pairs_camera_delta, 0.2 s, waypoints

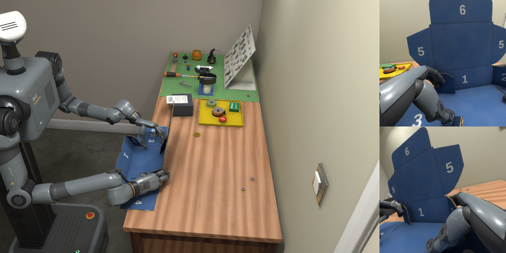R -148 205 1489, 17 -13 98, 97 -17 -20, 82, tips 23 -3 121, 28 95 125, 6 95 125, -13 40 67. L -171 79 1620, 23 97 4, -97 23 4, 68, tips 17 -5 123, 27 -89 125, 6 -89 124, -13 -40 67. Base. Camera 1893, 3 -80 -61

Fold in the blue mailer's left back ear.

R: position x=-2 y=+12 z=+9 rotation rx=-1.8 ry=+0.4 rz=-1.6 grip=+8 thumb thumb_x=-21 thumb_y=-9 thumb_z=-4 index index_x=+0 index_y=-1 index_z=+0 middle middle_x=+0 middle_y=+0 middle_z=+0 ring ring_x=+0 ring_y=+0 ring_z=-1 | L: position x=-5 y=-14 z=+19 rotation rx=-1.5 ry=-0.4 rz=+1.3 grip=+1 thumb thumb_x=+0 thumb_y=+1 thumb_z=+0 index index_x=+0 index_y=-1 index_z=+0 middle middle_x=+0 middle_y=+0 middle_z=+0 ring ring_x=+0 ring_y=+0 ring_z=+0
